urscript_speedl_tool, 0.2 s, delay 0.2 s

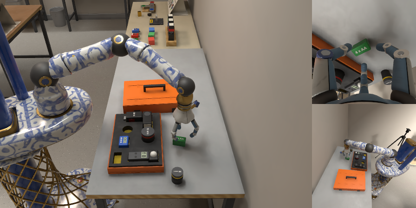R 103 843 859, -1 100 0, 28 0 -96, 66, tips 0 -41 146, 36 21 146, -36 21 147. Base. Camera 916, -1 62 79, 100 2 0

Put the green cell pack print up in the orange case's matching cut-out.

speedl(in_tool([0.001, 0.003, 0.002, 0.00, 0.00, 0.00]), a=5)
rq_move(134)
set_thumb([0.000, 0.000, 0.000])
set_index([0.000, 0.000, 0.000])
set_middle([0.000, 0.000, 0.000])
set_base([0.000, 0.000, 0.00])
